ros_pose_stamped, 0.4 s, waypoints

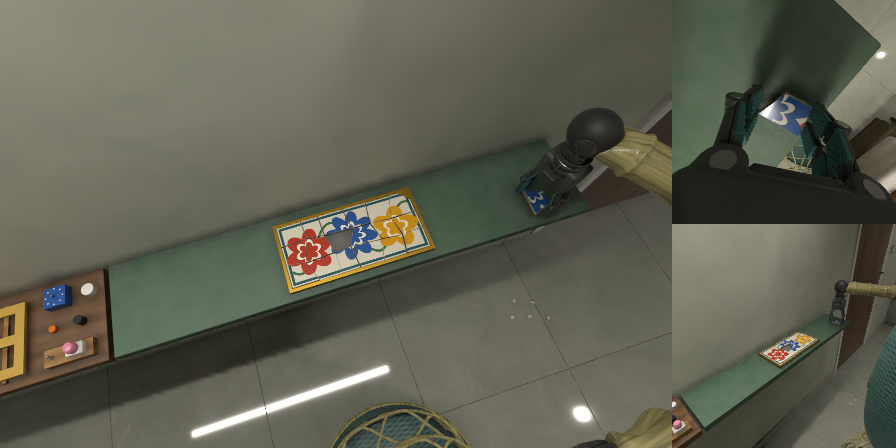R 549 -531 35, 0 1 -100, -99 -16 0, 60. Base. Camera 320 42 856, 39 -13 -91, -39 -92 -4
pose: {position: {x: 0.5490, y: -0.5307, z: 0.0350}, orientation: {x: -0.760, y: 0.650, z: 0.003, w: 0.002}}
gripper: {position: 0.0604}
base: {forward: 0.0000, left: 0.0000, turn_left: 0.000}

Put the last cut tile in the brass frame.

pose: {position: {x: 0.5733, y: -0.4127, z: 0.0615}, orientation: {x: -0.611, y: 0.792, z: 0.001, w: 0.002}}
gripper: {position: 0.0569}
base: {forward: 0.0000, left: 0.0001, turn_left: 0.000}
